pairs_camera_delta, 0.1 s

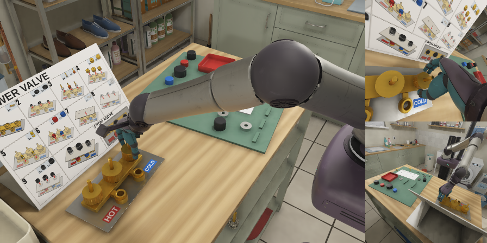R -154 78 936, 1 77 63, -52 -54 67, 55, tips 15 12 124, 24 82 125, 7 82 125, -10 41 65, -21 39 59. Base. Camera 1577, 0 -77 -64

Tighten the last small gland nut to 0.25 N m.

position x=+0 y=+1 z=-2 rotation rx=+0.2 ry=-21.3 rz=-17.3 grip=-1 thumb thumb_x=+0 thumb_y=+0 thumb_z=+0 index index_x=+0 index_y=+0 index_z=+0 middle middle_x=+0 middle_y=+0 middle_z=+0 ring ring_x=+0 ring_y=+0 ring_z=+1 little little_x=+0 little_y=+0 little_z=+0 | base forward=+0 left=+0 turn_left=+0.0
